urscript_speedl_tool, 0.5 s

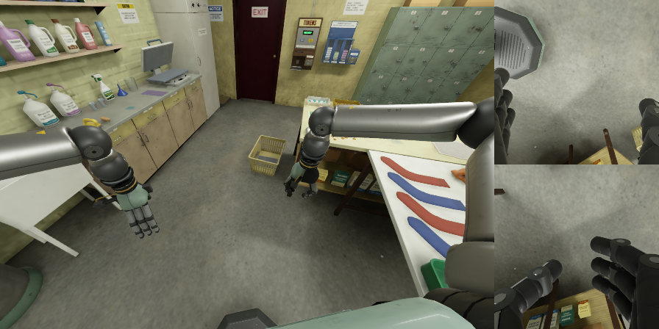R 204 524 400, 0 100 0, -81 0 59, 29, tips 0 -24 145, 23 23 147, 0 23 146, -23 23 146. L -350 525 307, 0 100 1, -41 -1 91, 126, tips 0 76 145, 23 -74 147, 0 -74 147, -23 -74 147. Base. Camera 1657, 0 69 73, 100 0 0

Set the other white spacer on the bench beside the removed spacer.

speedl(in_tool([0.000, 0.001, 0.000, 0.00, 0.00, 0.00]), a=5) # right
rq_move(196) # right
set_thumb([0.000, 0.000, 0.000]) # right
set_index([0.000, 0.000, 0.000]) # right
set_middle([0.000, 0.000, 0.000]) # right
set_ring([0.000, 0.000, 0.000]) # right
speedl(in_tool([0.000, 0.001, 0.000, 0.00, 0.00, 0.00]), a=5) # left
rq_move(0) # left
set_thumb([0.000, 0.000, 0.000]) # left
set_index([0.000, 0.000, 0.000]) # left
set_middle([0.000, 0.000, 0.000]) # left
set_ring([0.000, 0.000, 0.000]) # left
set_base([0.257, 0.030, -0.320])
